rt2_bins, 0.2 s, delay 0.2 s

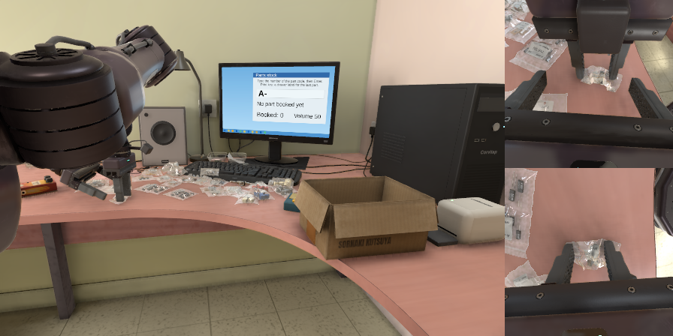R 595 -82 15, -2 0 -100, -99 11 2, 38. L 609 -43 35, -6 -87 -48, -99 11 -7, 105. Camera -236 -384 321, 96 -10 -26, -10 -99 1

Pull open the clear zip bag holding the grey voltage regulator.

0 128 128 128 128 128 128 167 128 121 126 128 129 128 28
